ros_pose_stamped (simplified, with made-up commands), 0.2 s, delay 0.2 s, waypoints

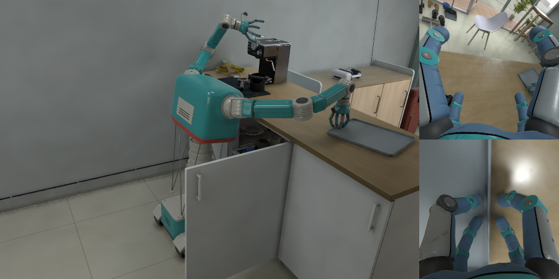R 535 -525 869, -1 0 -100, 52 86 0, 31, tips 0 -22 123, 23 0 123, 0 22 123, -23 0 123. L 488 164 1247, 84 -48 -24, 10 -31 95, 120, tips 0 67 123, 66 0 123, 0 -66 123, -67 0 123. Base. Camera -956 -1723 1618, 46 78 -43, 87 -50 3
right_pose: {position: {x: 0.5352, y: -0.5246, z: 0.8688}, orientation: {x: -0.269, y: -0.963, z: 0.000, w: 0.004}}
right_gripper: {position: 0.0306}
right_thumb: {thumb_x: 0.0000, thumb_y: -0.0222, thumb_z: 0.1233}
right_index: {index_x: 0.0228, index_y: 0.0000, index_z: 0.1230}
right_middle: {middle_x: 0.0000, middle_y: 0.0218, middle_z: 0.1230}
right_ring: {ring_x: -0.0226, ring_y: 0.0000, ring_z: 0.1231}
left_pose: {position: {x: 0.4879, y: 0.1641, z: 1.2472}, orientation: {x: 0.722, y: 0.318, z: 0.366, w: 0.494}}
left_gripper: {position: 0.1197}
left_thumb: {thumb_x: 0.0000, thumb_y: 0.0667, thumb_z: 0.1232}
left_index: {index_x: 0.0663, index_y: 0.0000, index_z: 0.1234}
left_middle: {middle_x: 0.0000, middle_y: -0.0664, middle_z: 0.1231}
left_ring: {ring_x: -0.0667, ring_y: 0.0000, ring_z: 0.1233}
base: {forward: 0.0000, left: 0.0000, turn_left: 0.000}

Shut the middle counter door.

right_pose: {position: {x: 0.5352, y: -0.5245, z: 0.8940}, orientation: {x: -0.273, y: -0.962, z: 0.001, w: 0.000}}
right_gripper: {position: 0.0312}
right_thumb: {thumb_x: 0.0000, thumb_y: -0.0220, thumb_z: 0.1235}
right_index: {index_x: 0.0226, index_y: 0.0000, index_z: 0.1232}
right_middle: {middle_x: 0.0000, middle_y: 0.0231, middle_z: 0.1228}
right_ring: {ring_x: -0.0225, ring_y: 0.0000, ring_z: 0.1232}
left_pose: {position: {x: 0.4872, y: 0.1641, z: 1.2475}, orientation: {x: 0.722, y: 0.317, z: 0.367, w: 0.493}}
left_gripper: {position: 0.1190}
left_index: {index_x: 0.0666, index_y: 0.0000, index_z: 0.1233}
left_middle: {middle_x: 0.0000, middle_y: -0.0667, middle_z: 0.1230}
left_ring: {ring_x: -0.0663, ring_y: 0.0000, ring_z: 0.1232}
base: {forward: 0.0005, left: 0.0000, turn_left: 0.000}
